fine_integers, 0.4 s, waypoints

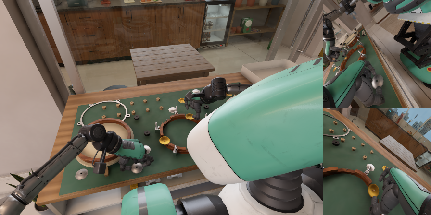R 594 -54 44, -1 9 -100, 99 13 0, 30, tips 16 16 108, 16 78 108, 6 44 66, -10 41 59, -22 41 53. L 396 217 15, -1 0 -100, 0 100 0, 21, tips 16 -21 106, 17 -72 107, 6 -44 70, -10 -41 62, -21 -39 57. Base. Camera 53 202 569, 75 -17 -64, -23 -97 -1
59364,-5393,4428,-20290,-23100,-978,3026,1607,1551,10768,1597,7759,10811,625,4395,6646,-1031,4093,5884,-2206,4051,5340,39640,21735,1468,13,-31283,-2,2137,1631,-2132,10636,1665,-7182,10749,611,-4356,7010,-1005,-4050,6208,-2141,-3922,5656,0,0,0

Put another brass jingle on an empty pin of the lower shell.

61914,-10655,8671,-20358,-23157,-763,3216,1590,1440,10789,1566,7904,10808,625,4333,7347,-1030,4072,6262,-2092,3886,5845,42151,18176,5292,3571,-31099,-7,637,1694,-2917,10486,1768,-6562,10551,612,-4357,6553,-1001,-4220,5892,-2155,-4083,5391,-9,-8,-1
